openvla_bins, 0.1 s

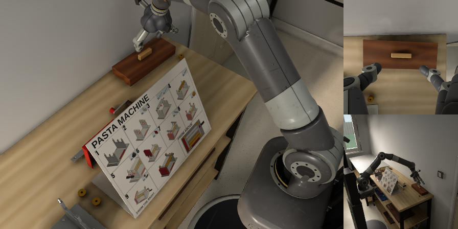R -88 -289 1185, -25 39 88, 67 -59 45, 89, tips 0 -57 176, 30 125 157, 0 55 178, -30 120 161. Base. Camera 915, 5 -61 -79

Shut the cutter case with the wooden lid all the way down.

137 131 114 128 128 128 150 128 128 128 128 128 128 128 128 128 128 127 128 128 128 128
